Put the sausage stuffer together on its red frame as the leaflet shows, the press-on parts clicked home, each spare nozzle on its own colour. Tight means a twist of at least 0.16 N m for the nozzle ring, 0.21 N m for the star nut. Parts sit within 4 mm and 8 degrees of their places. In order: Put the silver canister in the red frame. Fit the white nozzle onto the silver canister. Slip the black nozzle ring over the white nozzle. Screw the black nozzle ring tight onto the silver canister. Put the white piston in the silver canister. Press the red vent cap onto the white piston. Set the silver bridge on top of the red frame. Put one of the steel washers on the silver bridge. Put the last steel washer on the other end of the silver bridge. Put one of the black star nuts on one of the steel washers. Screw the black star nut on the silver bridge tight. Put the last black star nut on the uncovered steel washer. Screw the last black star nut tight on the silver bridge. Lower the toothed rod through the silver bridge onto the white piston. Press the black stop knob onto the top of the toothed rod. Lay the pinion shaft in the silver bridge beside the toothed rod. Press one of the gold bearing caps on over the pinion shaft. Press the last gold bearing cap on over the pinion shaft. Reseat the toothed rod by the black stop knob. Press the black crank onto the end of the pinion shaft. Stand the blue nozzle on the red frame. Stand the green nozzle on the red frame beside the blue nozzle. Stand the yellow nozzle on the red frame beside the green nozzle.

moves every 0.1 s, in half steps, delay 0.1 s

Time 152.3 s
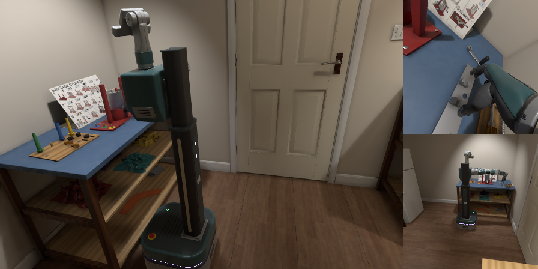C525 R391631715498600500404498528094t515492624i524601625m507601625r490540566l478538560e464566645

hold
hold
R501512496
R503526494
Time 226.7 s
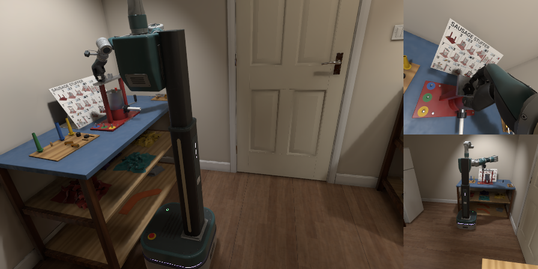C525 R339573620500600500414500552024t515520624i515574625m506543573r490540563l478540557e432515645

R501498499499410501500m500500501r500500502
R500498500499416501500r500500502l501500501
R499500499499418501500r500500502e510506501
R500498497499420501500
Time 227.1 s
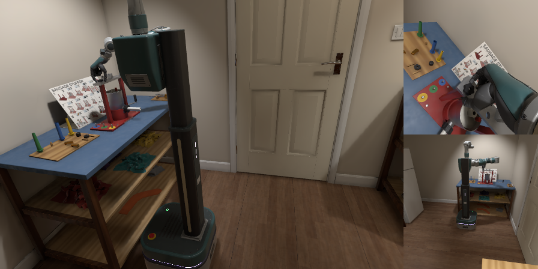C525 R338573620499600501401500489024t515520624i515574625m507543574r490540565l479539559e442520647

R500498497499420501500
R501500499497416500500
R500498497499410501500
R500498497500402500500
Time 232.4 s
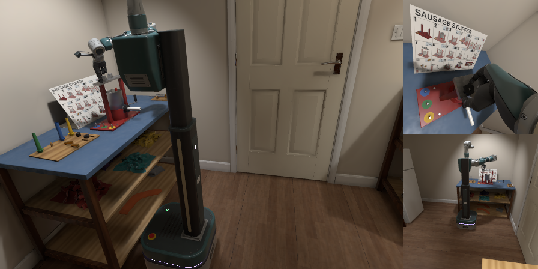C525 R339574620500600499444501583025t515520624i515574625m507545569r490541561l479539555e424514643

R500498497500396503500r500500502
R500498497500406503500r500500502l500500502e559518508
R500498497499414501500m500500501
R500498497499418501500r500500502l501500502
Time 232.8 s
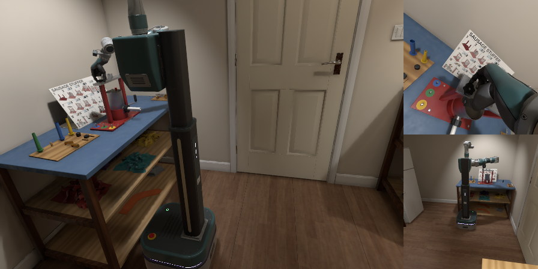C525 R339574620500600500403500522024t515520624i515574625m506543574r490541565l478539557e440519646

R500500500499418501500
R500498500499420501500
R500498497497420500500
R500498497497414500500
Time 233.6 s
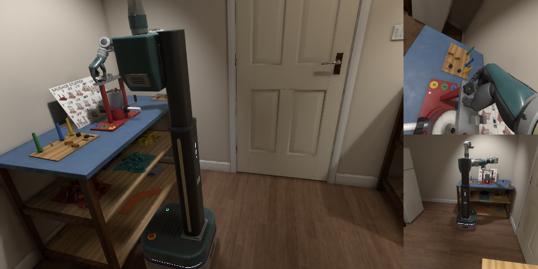C525 R338573621499600500448499414024t515520624i515574625m506543574r490541566l479539559e430522646

R501498496500388500500
R501498496500388500500e398500458
R503498497501390499500t500502500i500498500
R503500497503402500500t500504500i500495500
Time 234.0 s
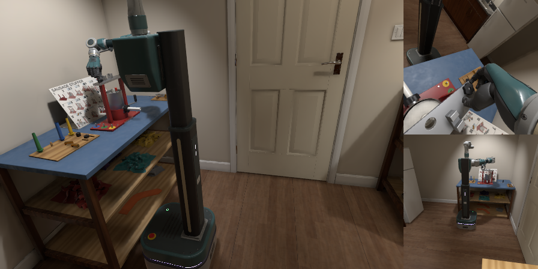C525 R338574620498600498526499403024t515520624i515574625m506543574r490541567l479539559e409523639

R503500497501420499500t500504500e445498465
R504498499503452497500t500504500i500495500
Rt500503500i500495500
Rt500503500i500495500
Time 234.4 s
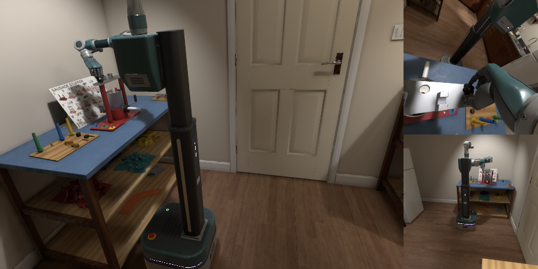C525 R338574620499600498574500433018t515524624i515570625m506543574r490541567l479539559e398522633

Rt500503500i500501500
Rt500504500i500501500
Rt501503500i501494499r500500499
R501500496501512501500t501510497i502485496m500500497r500500497l500500498
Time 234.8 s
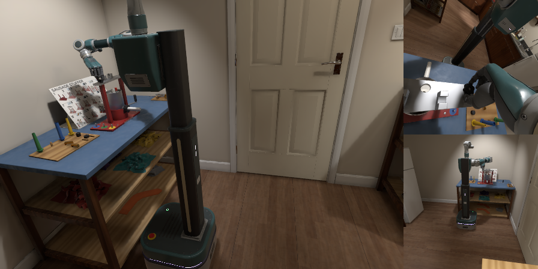C525 R338574620499600499574500433015t515527624i515570626m506544574r490541566l479539559e397522632

R503500497501540501500t502518494i503478493
R501500499500570500500t502520494i503478493m500500497r500500497l501500497e543506525
R501500499500594500500t502520494m500500497r500500497
R501498499500608500500t502519494m500500497r500500497l501501498e585502542
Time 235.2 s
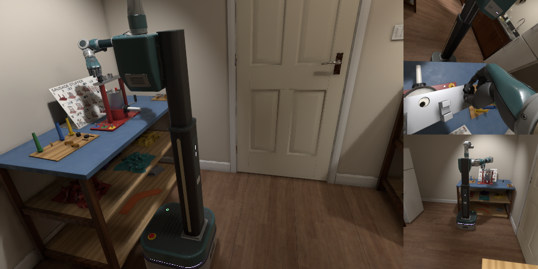C525 R338574620499600499547500412012t515528624i516567625m506544571r490541563l479539557e402522635

R503498500500612503500m500500497r500500497l500500498
R501500499500612503500m500500497r500500497l500500498e602500536
R501498499500612500500
R501498499499610501500m500500497r500501497l500501498
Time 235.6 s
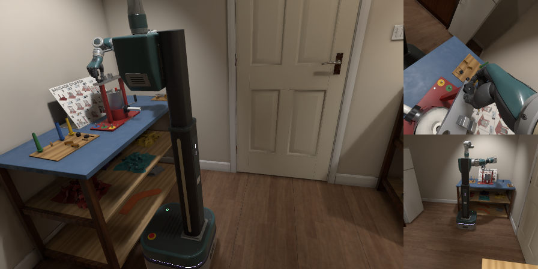C525 R338574620499600500469500405012t515528624i516567625m506544567r490540560l479540554e421522644

R501500499500602503500e581494512
R503498497500596503500m500500497l500501498
R503498497501588501500m500501498r500501498
R503498497500582500500
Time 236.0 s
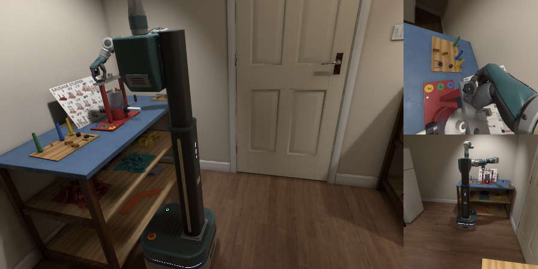C525 R338573620499600500413499450012t515528624i516567625m506544564r490541557l478541552e438521647

R501498496500580500500
R501498496500582500500
R501500496501582501500
R501500496500588500500
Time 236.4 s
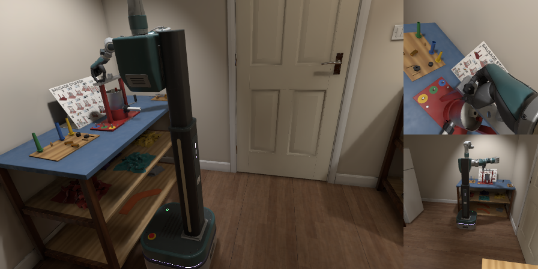C525 R339574620499600499400499506012t515528624i516566625m506545563r490542556l478541551e442521647

R501498496500596500500
R501500496501602499500
R501500496501606499500e408470480
R500498497501610499500
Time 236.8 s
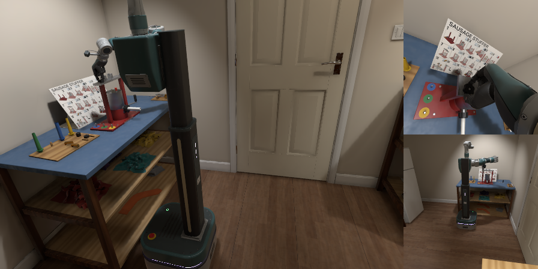C525 R339574620499600499427500569012t515528624i516566625m506545563r490542556l478541551e432518645

R500498497501612499500
R500500497500608497500t504520494r499501500l500501500e405488463
R501498496500592497500
R501498496500568497500t503513497i501488497r500501500e443488469
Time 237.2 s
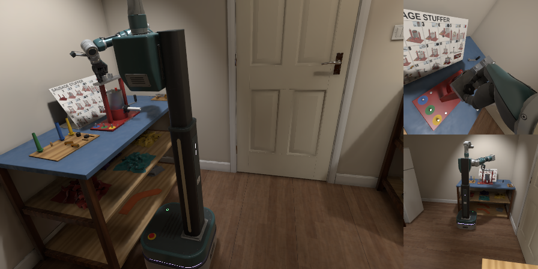C525 R339574620498600499497501600013t514527624i516566625m506545563r490542556l478541551e412513639

R501498496500536497500t500502500i500498500r501500500l500499500
R501498496501510499500t499499500i500501500r501499500
Rt500499500i501501500r500499500
R503500497499486499500t500498500i500501500
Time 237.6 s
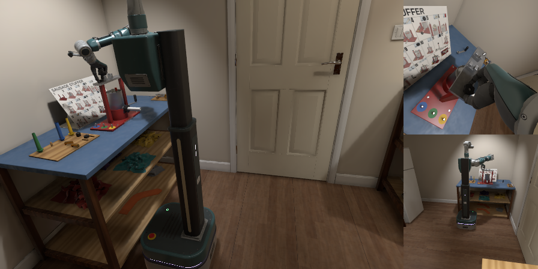C525 R338574620499600500519501598016t514526624i515568626m506545563r491542556l478541551e405512635

R503500497499460499500t500498500i500502500
R503498497500432500500t501495500i500505500m500499503r500499502l501500501
R503498497500410500500i500506500m500499507r500499504l501499503e577502533
R501498499500396500500m500498507
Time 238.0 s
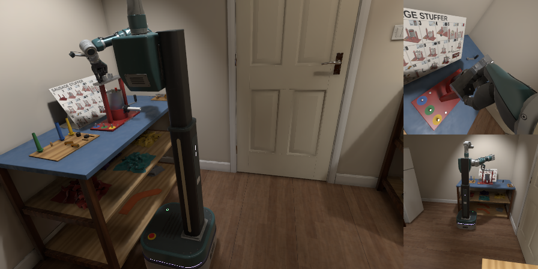C525 R338574620499600499483501599021t514522624i516571626m506544565r490541557l478541552e411512638

R501498499500390500500i500501500m500500506r500499506l500499506
R501500499499390501500m500500504e603526529
R501498499499394501500m500501503r500500504
R501498496499398501500r500500502l500500502
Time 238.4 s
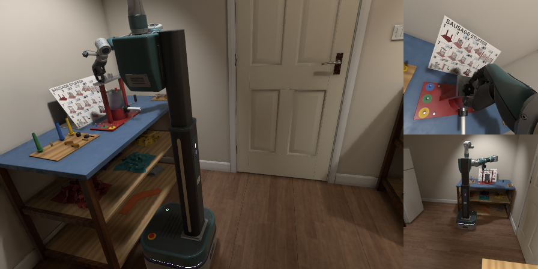C525 R339574620500600499418500558023t514520624i515574626m506543573r491540564l478539558e430515645

R500500497499408501500m500500501r500500502
R500500500499416501500l501500501
R501498499499418501500
R500498497499420501500i499500500
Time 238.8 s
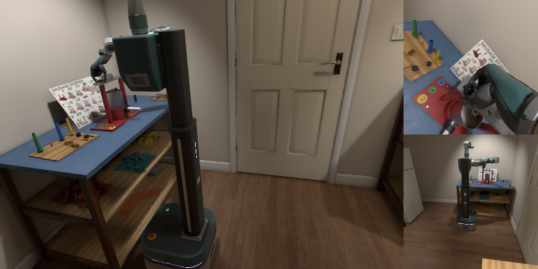C525 R339574620500600500400500496023t514520624i515574626m506543574r491540566l479539559e441520647

R499498499499420501500
R500498497499416501500
R500500497499412501500
R501500496500406500500
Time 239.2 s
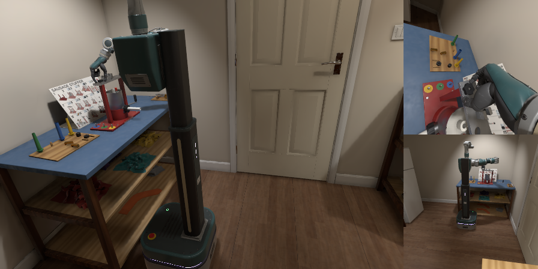C525 R338574620499600500420499440023t514520624i515574626m506543574r491540566l479539559e439522647

R501498496500398500500e421498487
R501498496500392500500
R500498497500390500500
R501500496500388500500e394500463
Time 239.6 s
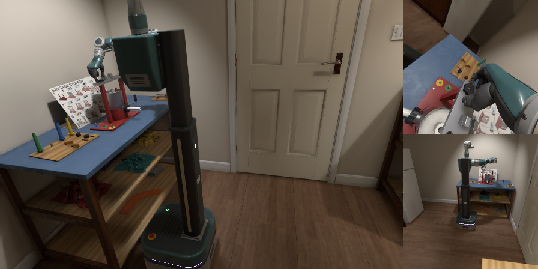C525 R338574620498600499482499402023t514520624i515574626m506543574r491540566l479539559e423522644

R501500496500388500500
R501498496501392499500t500504500i500495500
R503498497501408499500t500505500i500499500
R503498497503430500500e453494471
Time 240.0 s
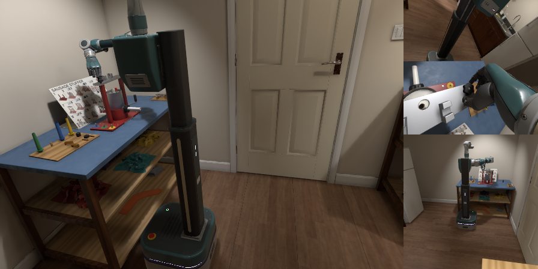C525 R338574620498600498557499418020t515522624i515572626m506543574r491540566l479539559e403523636

R504498499504462499500t500504500
Rt500504500
R501500499501498499500
R501500499t500501500i500497500
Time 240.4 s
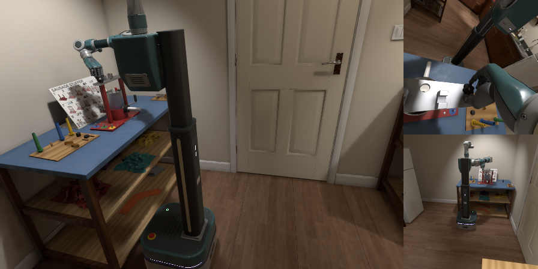C525 R338574620499600499575500433016t515527624i515573626m506543574r491540566l479539559e398522633

Rt501508498i501488498m500500499r500500498l500500499
Rt502516495i503481495m500500497r500500497l500500497
Rt502519494i503481494m500500497
R503498497501508501500m500500497r500500497l501500497
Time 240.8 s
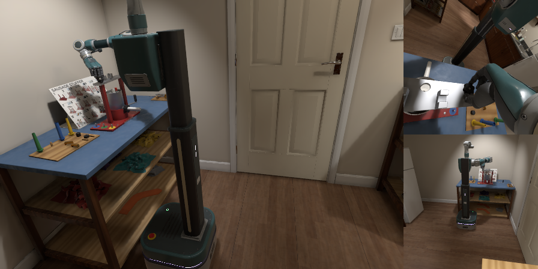C525 R338574620499600498575500434011t515529624i516567625m506543572r491540564l479539557e397522632

R503498497501534501500t502520494i502481495m500500497r500500497
R504498499500562500500m500500497l501501498
R504498499500586500500m500500497r499500497l500500498e555500532
R503498497500600500500
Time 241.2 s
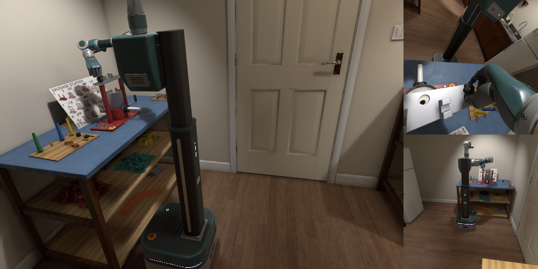C525 R338574620499600499551500414011t514529624i515567625m506543568r491540561l480540555e402523635

R503498497500606500500i503482494m500500497r500501497l500500498
R501498499499604501500e592502535
R500498497500590503500
R501498496500576503500t505520493m500501498r499501499l500501499
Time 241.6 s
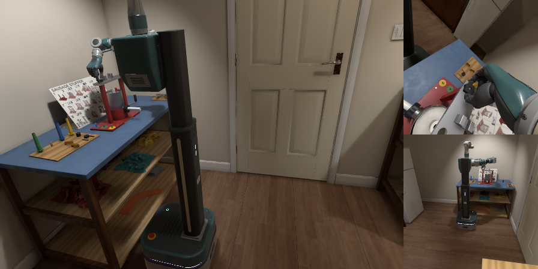C525 R338574620499600499479499402011t513530624i516567625m506543565r491541558l479540553e419522643

R501498496501564501500
R501498496500556500500
R501498496500552500500m500501499r500501499l500501499
R501498496500552503500e542494505
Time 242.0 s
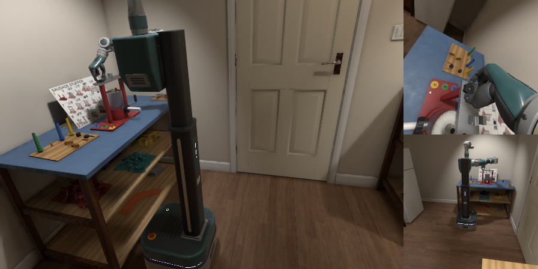C525 R338574621499600499438499421011t514529624i517567625m506544563r490541557l479541552e431523646

R503498497501552501500
R501498496500552500500
R500498497500554500500t506520493r500501499
R500498497500554500500
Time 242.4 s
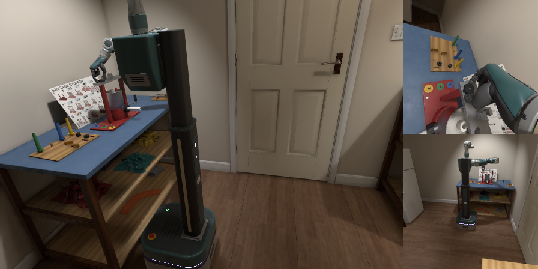C525 R338574620499600499413499450012t513529624i517566625m506545563r490542556l478542551e439522647

R500498497500554500500t508521493
R501498499500554500500
R503498497501554501500
R501498496501554501500e499490499
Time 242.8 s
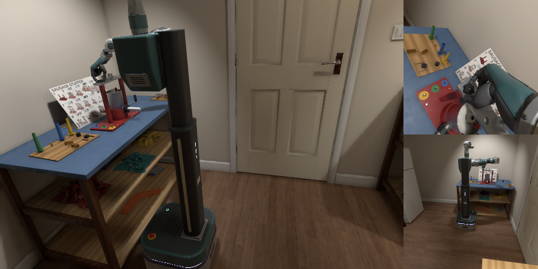C525 R338574620499600499401499486012t513529624i517566625m506545563r490543556l478542551e442521647

R500498497500554500500
R500498497500554500500t510521494i500483495
R501498499500554500500
R501498499500550500500t513521494
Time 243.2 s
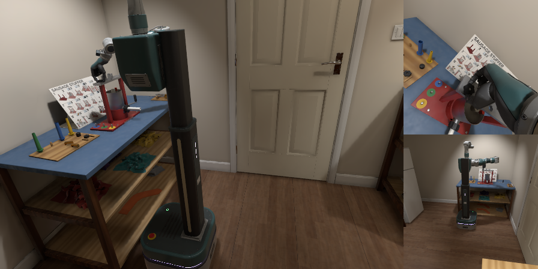C525 R338574620498600499403498524012t510529624i517566625m506545563r490543556l478542551e441520647

R501498499501538499500
R501498499501526499500t514522493i501484495
R501498493500520500500
R498498490500518500500
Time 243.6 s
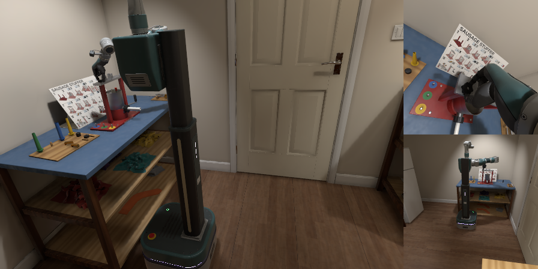C525 R339574621499600500412499547011t514529624i515565625m506545563r490543556l478542551e437518646

R497498489500518500500e486490497
R497498489500522500500e482488496
R497498489499534499500e472490495
R497498492499542499500e463488492
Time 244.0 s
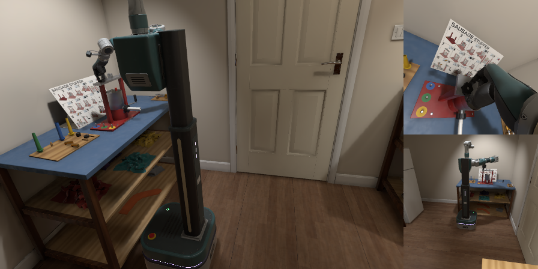C525 R339574621499600500420499560010t512530624i515565625m506545563r490543556l478542551e433517646

R496498490500536500500
R497498489500524500500t516521493i502487496
R498498490500518500500
R497498492500518500500
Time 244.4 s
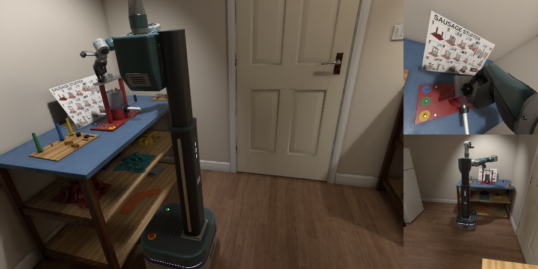C525 R339574621499600500436500577009t508531623i516565625m506545563r490543556l478542551e427515644

R494498489499518501500
R491496489499518501500
R491496489499518501500
R489496489500516500500
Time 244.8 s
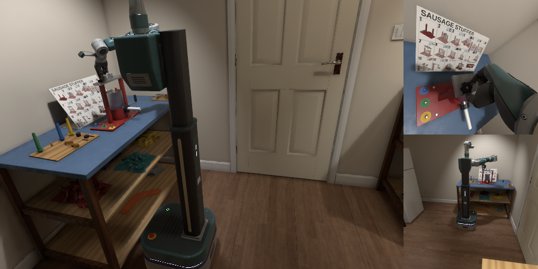C525 R340574621499600500447500585006t511533623i515563624m506545563r490543556l478542551e424514643

R489496489500516500500t515517494
R489496489499516501500t507518494i503483494
R487496490499518501500i503482494
R489496489499522501500e479490490
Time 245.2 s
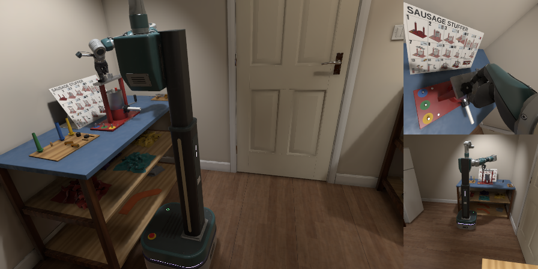C525 R340574621499600500458500591004t507535622i515563624m506545562r490543556l478542551e420514642

R490496490499534501500
R491496489499544501500t511517495
R491496489499550499500
R491496489499552499500
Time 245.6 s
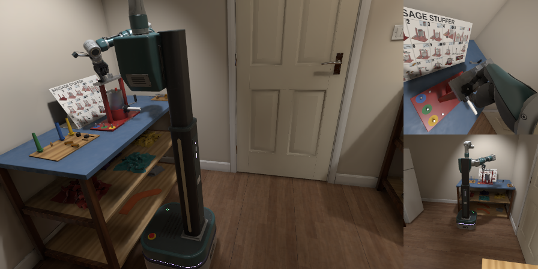C525 R340575621499600500484500599002t503537621i516562624m507545562r490543556l478542551e414512640

R491496489500552500500e460494481
R493496490499546501500
R493496490497528500500
hold
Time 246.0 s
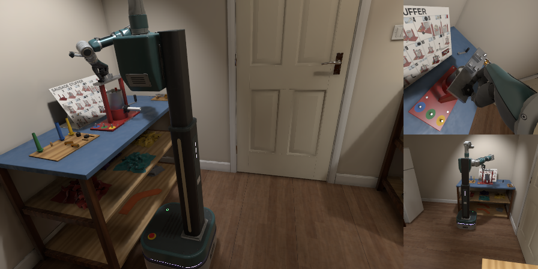C525 R340575621499600500518500598000t499539620i516562624m507545562r490543556l478542551e406512636

hold
R493496490499512499500e487490490
R493496490499520499500e483482486
R491496489499516501500e489484489
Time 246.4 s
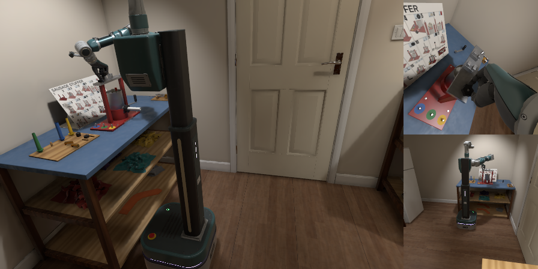C525 R340575621500600500525500597000t499540620i516561624m507545562r490543556l478542551e404511635

Rt516513497i503482494
hold
hold
R497500497500500500500
hold
